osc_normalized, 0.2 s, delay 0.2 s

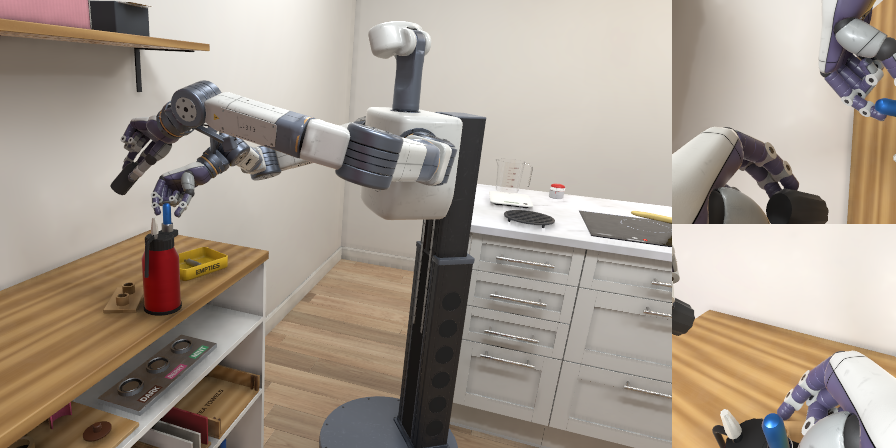R 648 110 222, 23 66 -72, 95 -32 1, 18, tips 15 24 124, 15 70 125, 6 44 68, -10 42 60, -22 41 54. L 705 209 333, 61 -2 -79, -21 96 -18, 27, tips 15 -26 124, 24 -68 125, 6 -68 125, -10 -43 56, -22 -42 51. Base. Camera 567 1256 546, -25 -92 -29, -97 25 6

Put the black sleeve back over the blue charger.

[-0.006, -0.021, 0.024, 0.000, 0.000, 0.000, 0.21, -0.001, -0.088, -0.001, -0.006, 0.095, 0.000, 0.000, 0.000, 0.000, 0.000, 0.001, 0.006, -0.001, -0.001, 0.009, 0.000, 0.000, 0.000, 0.000, 0.000, 0.000, 0.74, 0.000, 0.000, 0.000, 0.000, 0.000, 0.000, 0.000, 0.000, 0.000, 0.000, 0.000, 0.000, 0.000, 0.000, 0.000, 0.000, 0.000, 0.000]
